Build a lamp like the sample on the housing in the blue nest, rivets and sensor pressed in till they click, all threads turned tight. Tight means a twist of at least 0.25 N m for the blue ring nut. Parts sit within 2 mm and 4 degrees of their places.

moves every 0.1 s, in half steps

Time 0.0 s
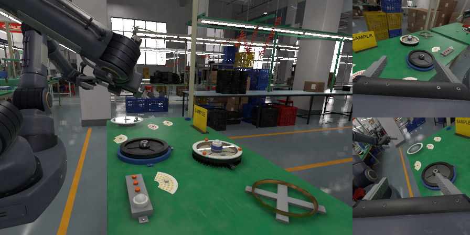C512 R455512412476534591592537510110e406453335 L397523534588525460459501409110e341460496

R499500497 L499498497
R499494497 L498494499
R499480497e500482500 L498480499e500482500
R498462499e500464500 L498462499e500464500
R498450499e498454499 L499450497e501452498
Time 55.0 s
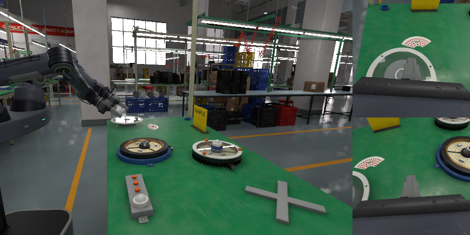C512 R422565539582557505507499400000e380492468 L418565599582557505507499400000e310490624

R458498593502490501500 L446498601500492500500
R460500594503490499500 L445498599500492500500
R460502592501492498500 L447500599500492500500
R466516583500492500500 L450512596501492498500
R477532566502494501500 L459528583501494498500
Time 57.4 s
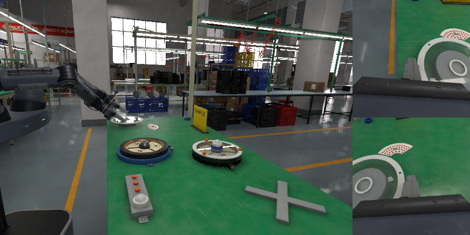C512 R421581569581557512515500401000e371509492 L411581634581558512515500401000e298501628

R520534503 L519532501503498499500
R508520507 L507520494
R499506513 L503506486
R495498513 L502498484
R496498511 L500498483
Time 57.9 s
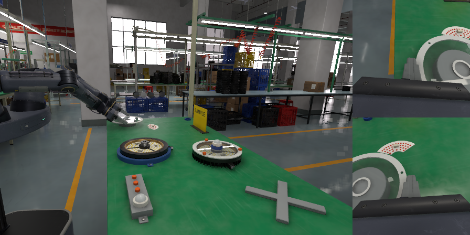C512 R423585572581557512515500401000e369514496 L413585632581557514516501401000e300508629

R496498509 L499496485
R494498510 L501496485
L502496484
R492498510
hold
hold
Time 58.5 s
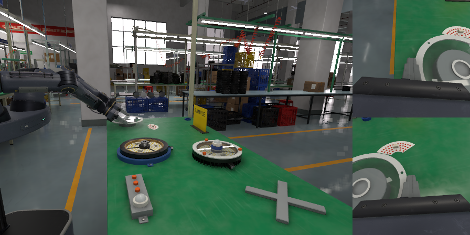C512 R423585573582557510514499401000e368515497 L413584632581557516517502402000e300508629

R493476508 L503476482
R493452506 L503452480
R499424497504496501500 L505426470
R502416484504494501500 L508418456496502499500
R514428458504492501500 L516430431496500499500
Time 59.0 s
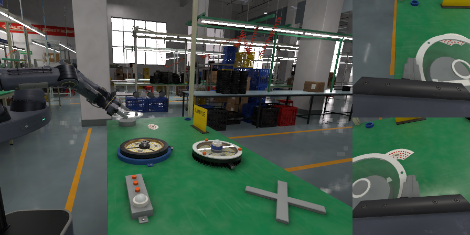C512 R424575571581557511514499401000e371506492 L413575631580557516518502402000e301495627

R525454435502490501500e542458420 L523454406496498499500
R533478420502488501500 L527476390496496499500
R534488417502488501500 L527486386496496499500
R533492414504488501500 L526492383496496499500
R533494414504488501500 L526494383496496499500e574516486
